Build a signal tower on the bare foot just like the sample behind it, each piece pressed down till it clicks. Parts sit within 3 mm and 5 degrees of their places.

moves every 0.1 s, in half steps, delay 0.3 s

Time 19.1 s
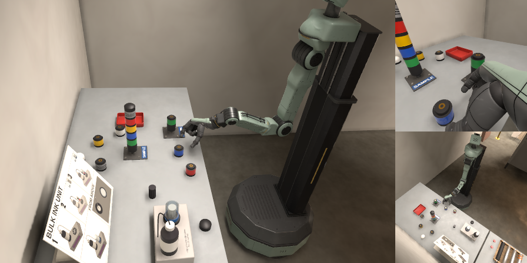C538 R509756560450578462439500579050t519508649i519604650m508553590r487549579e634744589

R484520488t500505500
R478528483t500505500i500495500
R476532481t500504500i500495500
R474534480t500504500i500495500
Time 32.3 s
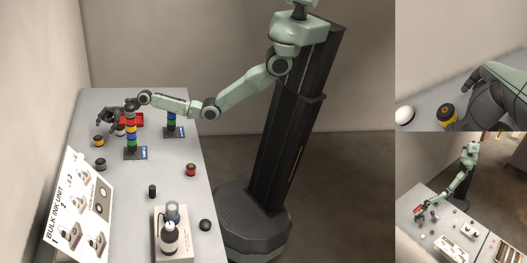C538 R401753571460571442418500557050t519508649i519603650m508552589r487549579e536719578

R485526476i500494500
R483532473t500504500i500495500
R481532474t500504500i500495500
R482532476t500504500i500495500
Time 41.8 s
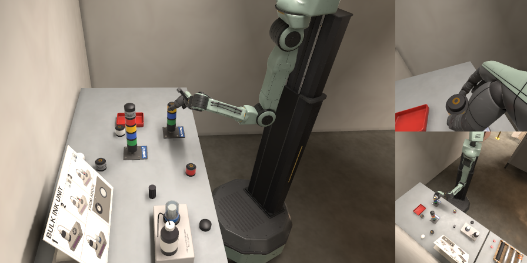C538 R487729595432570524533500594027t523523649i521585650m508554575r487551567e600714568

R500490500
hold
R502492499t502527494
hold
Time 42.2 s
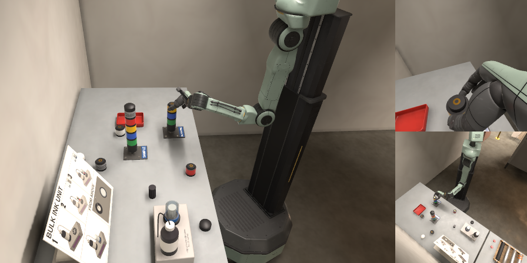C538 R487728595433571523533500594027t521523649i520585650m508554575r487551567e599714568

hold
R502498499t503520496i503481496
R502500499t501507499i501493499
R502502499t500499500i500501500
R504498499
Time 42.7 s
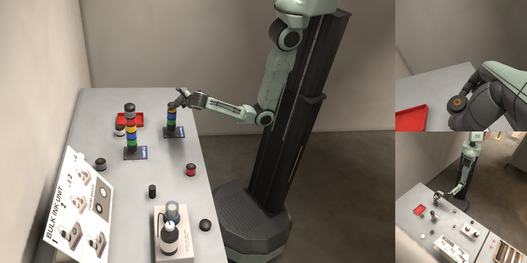C538 R487728595434571523533500594027t520523649i520585650m508554575r487551567e599714568

R514486495t500499500
R524472489i500500499
R537464480500498500500t500497500i500502500
R543464468t500495500i500507500m500499504r500499504
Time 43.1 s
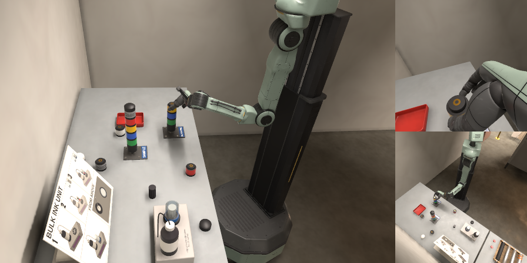C538 R489726594433571523533500594030t520521649i519587650m508554575r487551567e600714568

R541478452500494497500t500492500i500510501m500499507r500499506
R538498437500490497500t500491500i500512500m499501508r500499506
R536516424499488498500t500491500i500510500m500500507r500499507
R537528415498486497500i500507500m500500507r500499506
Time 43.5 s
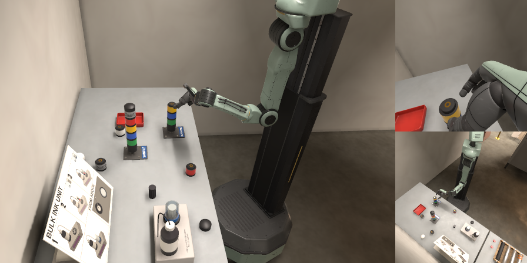C538 R497720588433571522531500595037t520517649i519593650m508553579r487550571e604714570

R534534412499484496500t500497500r500498505
R533538413498482494500m500500504r500499503
R534538415498482494500
R537538415496480495500
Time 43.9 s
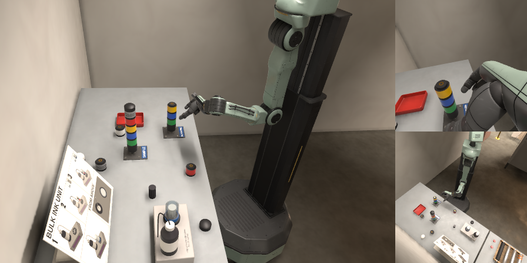C538 R505724569432572515521499598050t520508649i519603650m508553588r487549578e609714573

R541542417498478494500
R542542419499478496500
R543542421499480496500
R544544422498480494500
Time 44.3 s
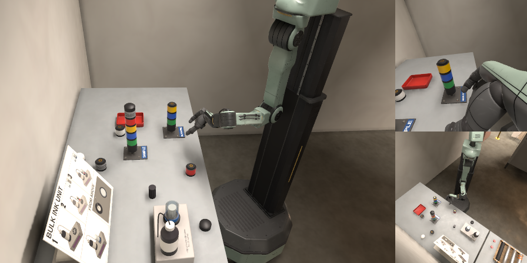C538 R514734548433575504505499600051t519508649i519604650m508553590r487548580e610714577

R543550423498480494500
R541552427498482494500
R535554437499484496500
R523554448498488497500
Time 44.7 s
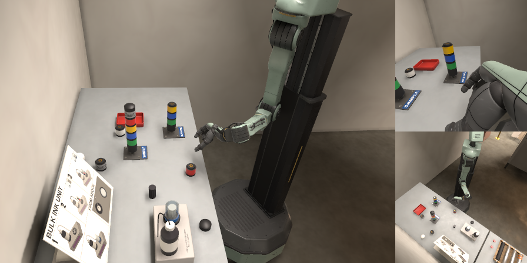C538 R523742533435576496493499600051t519508649i519604650m508553590r487548580e608714579

R508546467498492497500
R498534484
R498518494
hold
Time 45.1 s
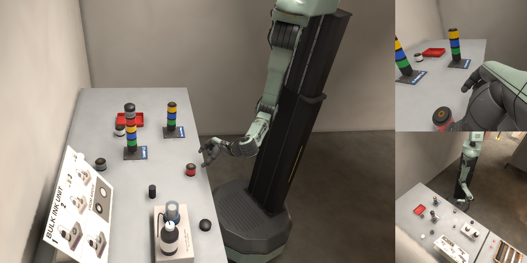C538 R528753522437577490485500599051t519508649i519604650m508553590r487548580e606714577

R500502500
hold
R497502500t500501500i500499500
R489510498t500505500i500496500
R480520497502500499500
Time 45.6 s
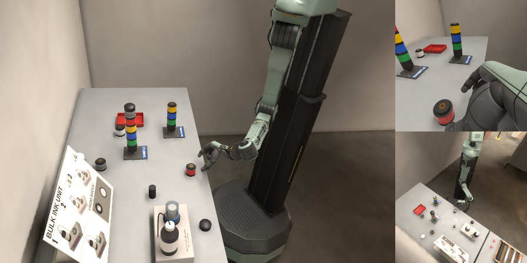C538 R528756521437577490484500599051t519508649i519604650m508553590r487548580e605714576

R475530496i500496500
R469534495t500504500i500496500
R466534495t500504500i500496500
R471530494t500504500i500495500
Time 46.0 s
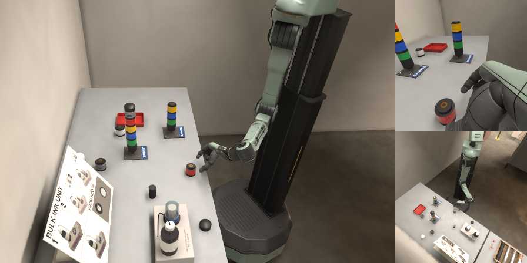C538 R524759521438578490484500599045t519512649i519600650m508553590r487548580e605714574

R478524497t500504500i500495500
R484516499t500504500i500495500
R492508499t500504500i500495500
Rt500504500i500495500
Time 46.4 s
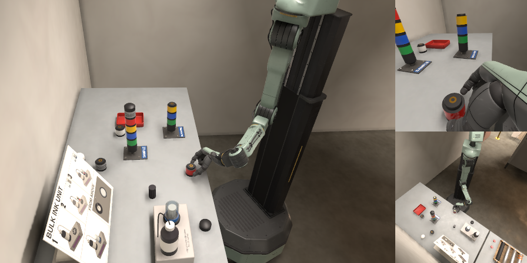C538 R518766520438578490484500599038t519516649i519595650m508553590r487548580e603714570

Rt500504500i500494500
Rt500504500i500494500
Rt500504500i500494500
Rt501505499i501494499m500500499
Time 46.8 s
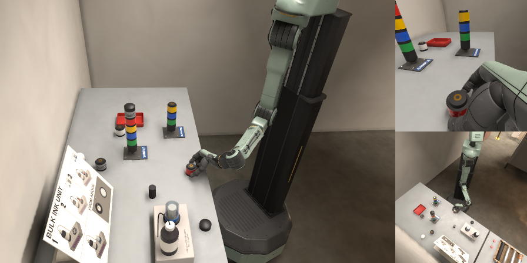C538 R516768519438578490484500599030t519521649i520588650m508553590r487548580e602714569

Rt501515497i502485496m500500496r500500497
Rt502524494i504477493r500500496
Rt502526494i503476493m500500496
Rt502527494i503475494m500500496r500500496
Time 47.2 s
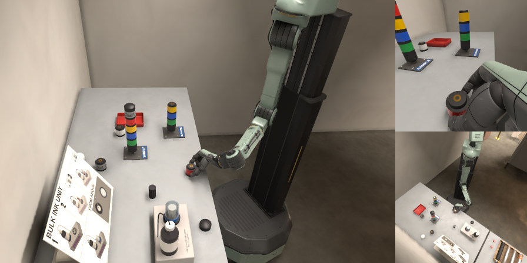C538 R516768519438578490484500599028t519522649i520586650m508553588r487548579e602714569

R500496500m500500496
R503478500499500498500m500500496r500500497
R504458505i504475493m500500496r500501497
R502438516500502500500
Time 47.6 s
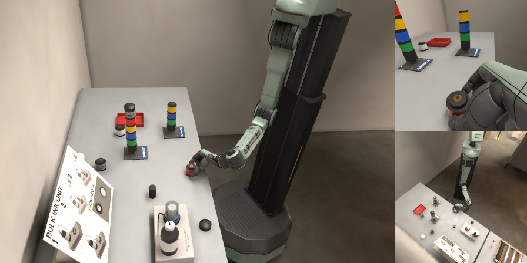C538 R516767519438578490484500599026t519523649i520585650m508553583r487549574e602714569

R497424530500506500500m500500497r500501497
R493422550500510500500m500500497r500501497
R487428570501514502500
R485434581501516502500m500501498r500501498
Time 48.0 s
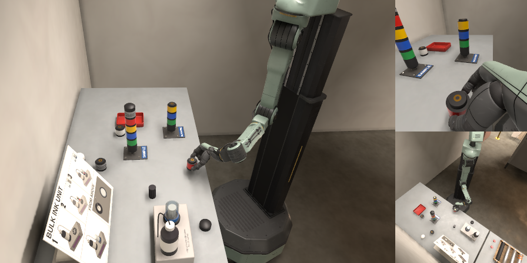C538 R516755523438578491486501599026t519523649i520585650m508553579r487550571e604714572

R483436585501516502500
R483438588501516502500
R483442588501516502500
R486444588501514502500
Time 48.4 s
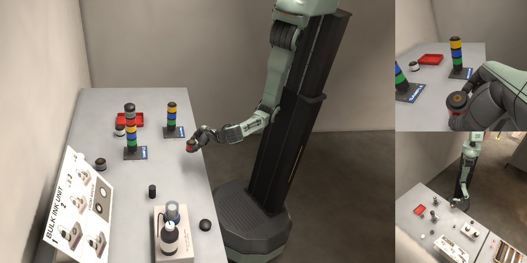C538 R513740540438578497496501600027t519523649i520585650m508554576r487551568e608714576

R485444591501514502500
R485446591503516500500
R485446591504516502500
R484446589502516503500
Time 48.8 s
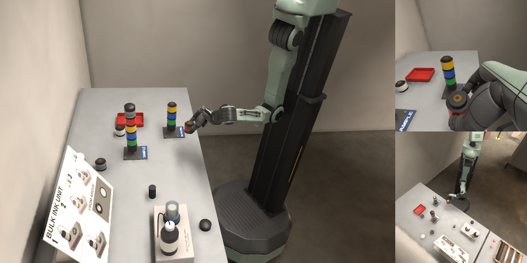C538 R510727559438578502505502600027t519523649i520585650m508554576r487551568e612714576

R482450590501516502500
R479458586503514500500
R476468575503512500500
R474486552501510502500
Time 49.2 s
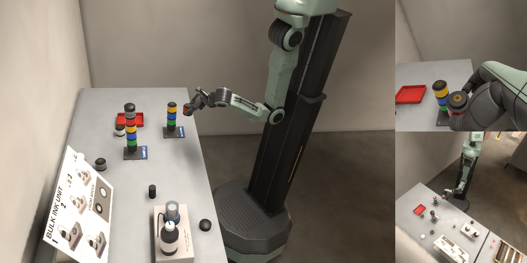C538 R507715579438578509516501599027t519523649i520585650m508554576r487551568e610714572

R475500531
R485502514503504500500
R496500505
hold
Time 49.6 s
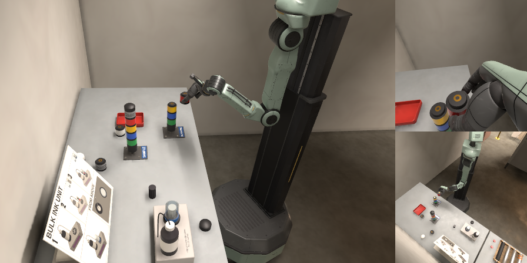C538 R501712592439578513522501597027t519523649i520585650m508554576r487551568e605714569

hold
R482504503501500502500
R463508507
R453510510
